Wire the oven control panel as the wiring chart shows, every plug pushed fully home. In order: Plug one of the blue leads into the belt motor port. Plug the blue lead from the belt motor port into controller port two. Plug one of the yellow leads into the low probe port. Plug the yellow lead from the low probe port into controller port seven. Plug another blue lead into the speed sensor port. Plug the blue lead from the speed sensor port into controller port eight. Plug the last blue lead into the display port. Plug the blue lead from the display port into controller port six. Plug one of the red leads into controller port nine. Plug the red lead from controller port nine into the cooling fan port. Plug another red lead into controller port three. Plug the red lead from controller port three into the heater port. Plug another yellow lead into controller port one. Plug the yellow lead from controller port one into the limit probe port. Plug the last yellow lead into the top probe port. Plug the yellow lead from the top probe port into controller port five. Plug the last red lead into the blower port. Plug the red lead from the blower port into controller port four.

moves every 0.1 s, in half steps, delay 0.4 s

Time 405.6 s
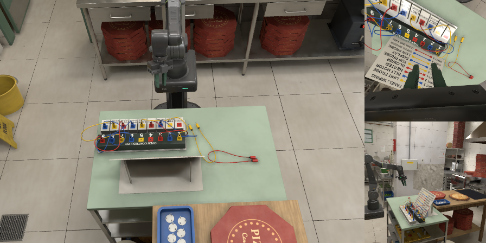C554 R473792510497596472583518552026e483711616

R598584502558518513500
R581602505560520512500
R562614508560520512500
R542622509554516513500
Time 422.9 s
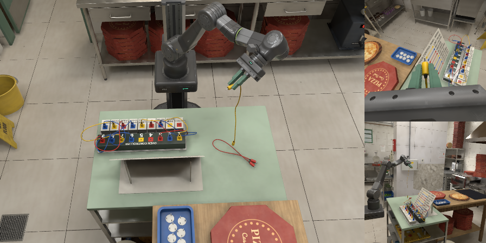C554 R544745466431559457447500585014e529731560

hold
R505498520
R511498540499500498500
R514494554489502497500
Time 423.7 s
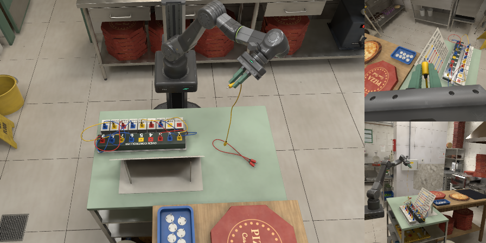C554 R546745470431558457447500585014e528729563

R515504551491476452500
R510528547502472451500
R505554545512474452500
R497588548522484458500
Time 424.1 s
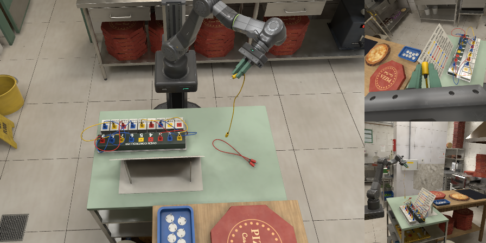C554 R550744482439559447447518583014e521721576

R489614554528494464500
R476622555531504466500
R465616552533514465500
R454606540532520463500
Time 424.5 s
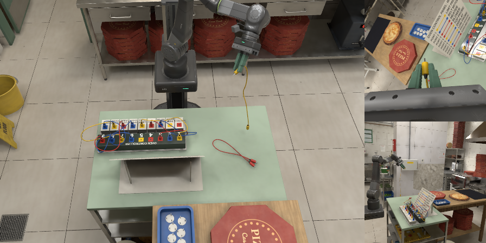C554 R553750492472574438442539572014e504713591

R442598528531526462500
R428590520527532459500
R418586517525536458500
R407578514520540459500
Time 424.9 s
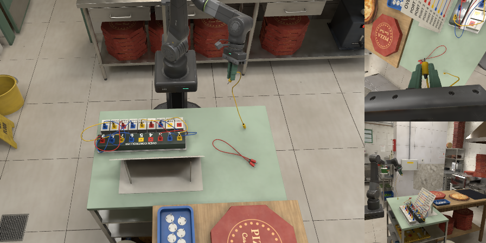C554 R549775503494590456455537581014e493711597

R402574509516544459500
R398570507511550459500
R396570504508554461500
R394568503505556465500
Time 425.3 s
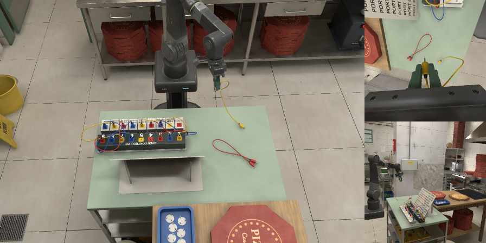C554 R535796508515595474485528595014e487710601

R393568501502558467500
R394572500499560470500
R398580498500558475500
R412588499504552482500
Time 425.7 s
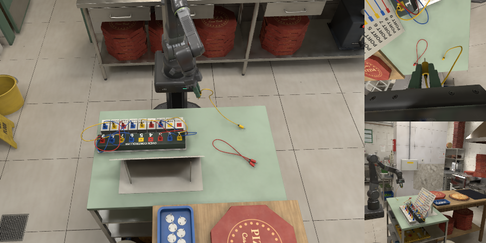C554 R513812510535590473527518595014e484710604

R427594500504546486500
R445594501505536493500
R462592501505524497500
R479584503504514500500
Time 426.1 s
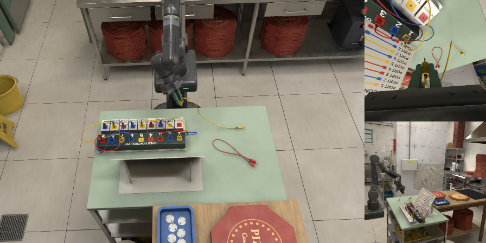C554 R491827510540581456567506574014e483710596

R488574502504508502500
R495560503502498503500
R499548503500492504500
R501526502501492502500
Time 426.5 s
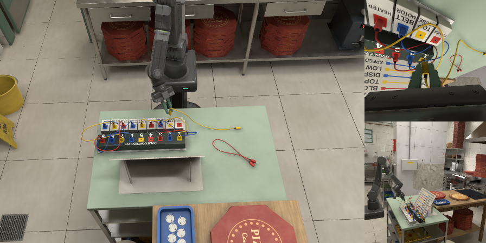C554 R478848510533580449585499553014e475715575

hold
hold
hold
hold
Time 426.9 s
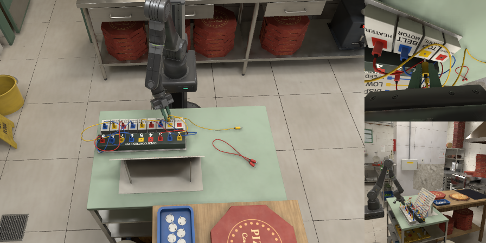C554 R476861510530581450585500552014e468722559

hold
R503500501
hold
R503500501
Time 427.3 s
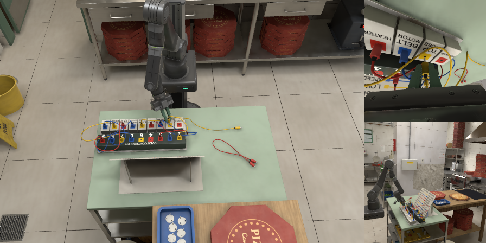C554 R476862510531581451584500554014e468722558

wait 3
R503500498
R506502494
R506504494
R502506496
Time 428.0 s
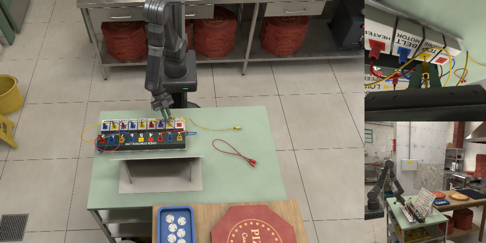C554 R477863510531581451584500554014e468723557

R502508499
R501508502
R501508502
R501508502
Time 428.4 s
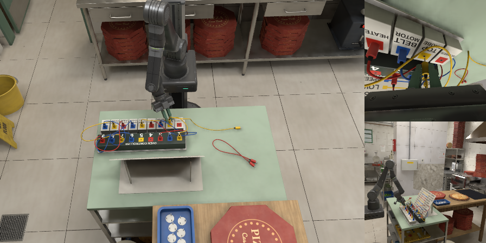C554 R477863509531582451584500554014e468723556

R501510502
R501512502
R501514502500500500500
R501514502
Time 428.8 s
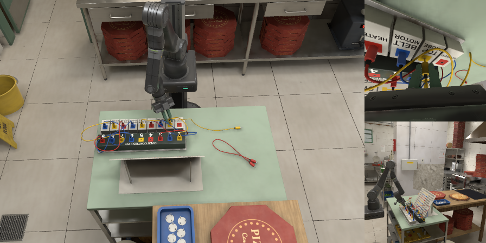C554 R477865509531581451584500554014e467724554

R501516502
R501518502
R501520502
R500500500500500500500
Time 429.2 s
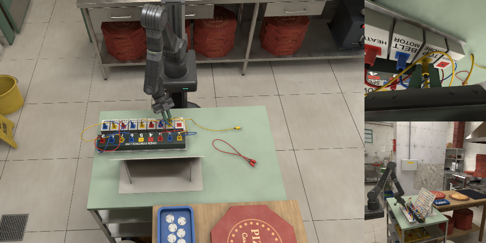C554 R477867509532581450584500554014e465726552

R501500502503500501500
hold
hold
R501500502
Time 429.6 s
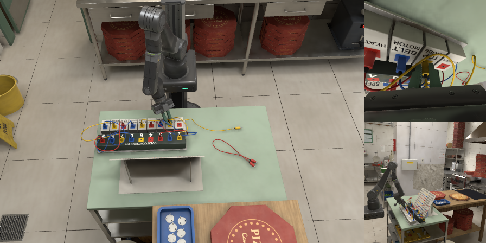C554 R477868509532580450584500554014e463727550

hold
R501500502501500502511
hold
hold
hold
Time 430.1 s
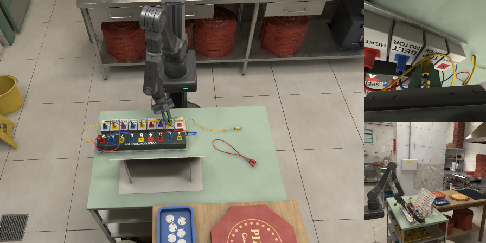C554 R477868509532581450584500554014e464727550

hold
hold
R501498502
R496480509497502502500
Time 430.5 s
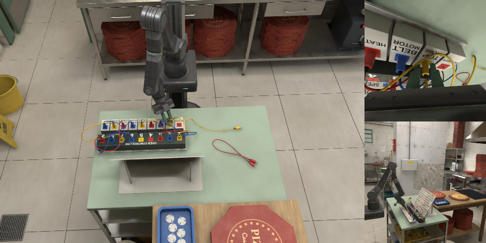C554 R477868509531581451584500554025e465727550

R488456519492506502500
R483434523486508503500
R484418521481508506500
R488400511475506509500
R495382503470506508500
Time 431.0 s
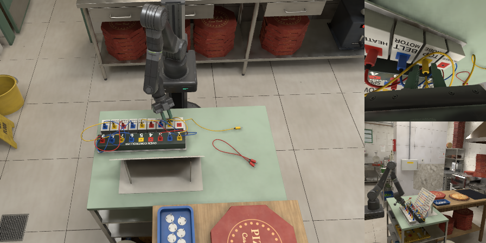C554 R477866510530581449585502553025e465726552

R505370493471516493500
R512364481475528473500
R529366474480530456500
R547372469484524447500
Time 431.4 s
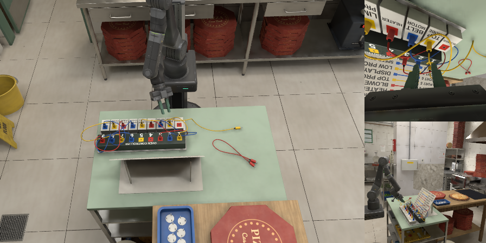C554 R473847513523573436587514547025e471715574

R574390472496514440500
R599412476506506434500
R617448487520502434500
R622482496533498436500
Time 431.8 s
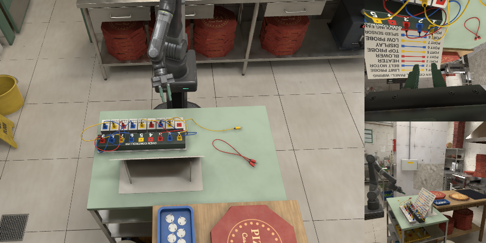C554 R478818509523555420596500528025e484710606

R620510501543494441500
R616526506550496446500
R611538509557498450500
R605546512559498455500
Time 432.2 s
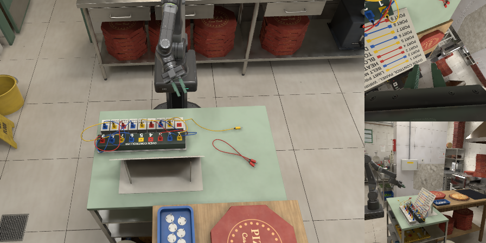C554 R499802505543546422587454520025e486711619

R598554511563500462500
R594560511566502467500
R591566511569506472500
R588574510571508476500
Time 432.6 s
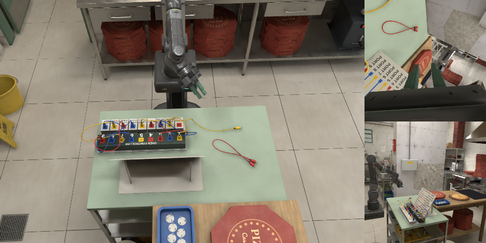C554 R524808506563551442561421497025e483710608

R581582509572510480500
R576588508572512485500
R567594506572512489500
R562598504569514493500
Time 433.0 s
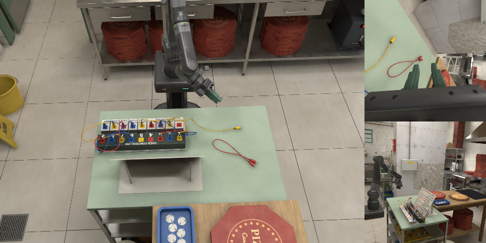C554 R544821508575557466541420456025e488712587

R551596501563514494500
R540592502557514495500
R531584501549512497500
R522574502540510498500
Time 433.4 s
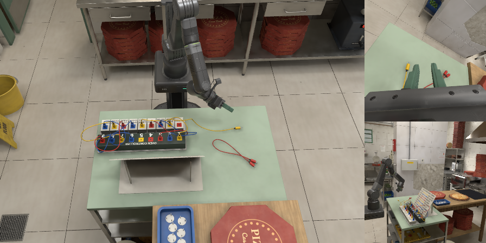C554 R560840509579560491528451417025e499720562

R513562502530508499500
R507552501519506501500
R503532501510502501500
R499512503
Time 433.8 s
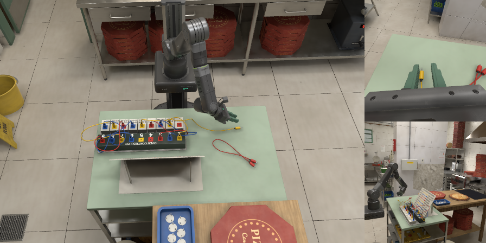C554 R569859508581558508518488402025e510736541

hold
hold
hold
hold
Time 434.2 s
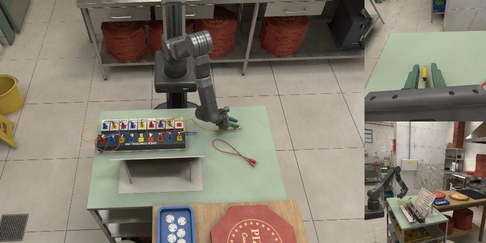C554 R571869508581557513515501401025e514745531

hold
R496498500
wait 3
R506510506500502500500
R509524508500504500500
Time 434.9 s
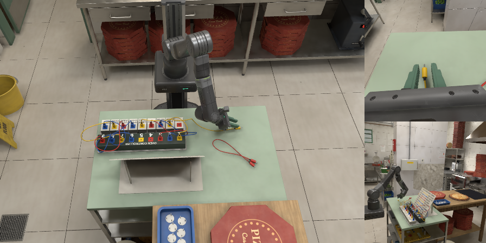C554 R570869508581557512515500401025e514746531

R510534510500504500500
R508534509500504500500
R504532507
R502526503
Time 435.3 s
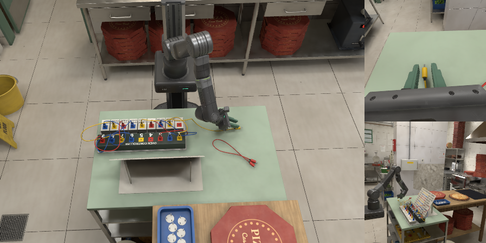C554 R571870509581557512514500401025e515746531

R499520503
R498512501
R498504501
hold
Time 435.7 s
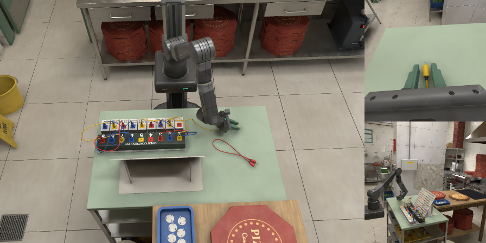C554 R573878510581557510512500401025e517751527

R499498503500500500475
hold
hold
hold
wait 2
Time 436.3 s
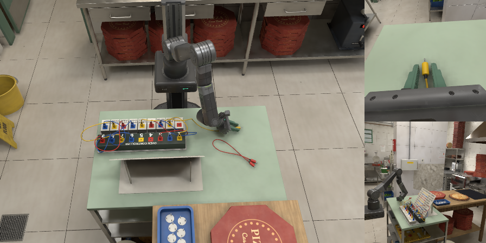C554 R573880510581557510512500401025e518754525

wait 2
R493476499493498499500
R487450498486494499500
R476432495476486502500
R465428490468478504500
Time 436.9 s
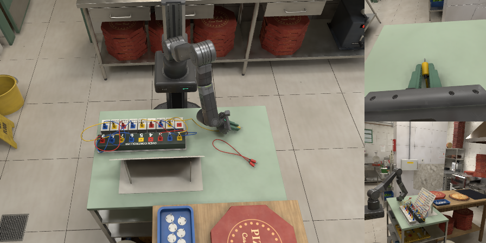C554 R573880510581557510512500401014e518754525

R450420485460474507500
R438414480453474510500
R428408479447472512500
R421408474443472514500
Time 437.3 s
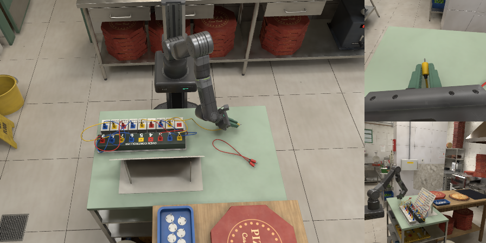C554 R568868509580560508522484404014e513743534

R413410471440472516500
R407414470438474517500
R402420468440476520500
R399424468441478522500
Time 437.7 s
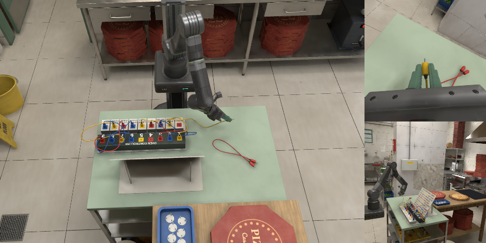C554 R556851504574567501540457419014e505730546

R394430468442480524500
R389434466443484525500
R385442466445486529500
R380448467449486531500
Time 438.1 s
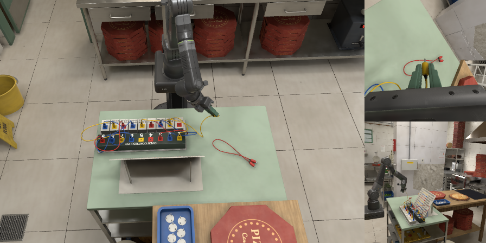C554 R535833498566573483560435453014e493718565

R378454468452488534500
R376460467453490536500
R372468469457492538500
R369476471461494541500
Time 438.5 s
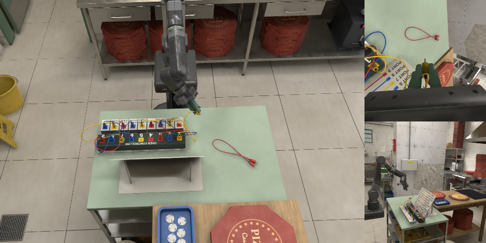C554 R511820491555573460576437489014e486713582

R368484474466496542500
R367494476472496544500
R368508478478496542500
R372526481484496541500
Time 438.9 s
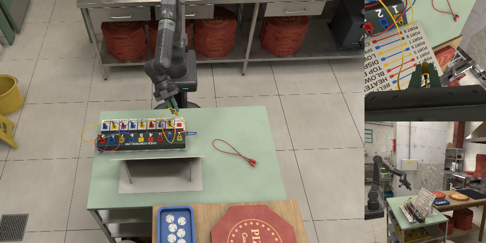C554 R484812485540570440591460513014e482711589

R387556491493496536500
R407582502502494531500
R439602509508492523500
R468610513514492513500
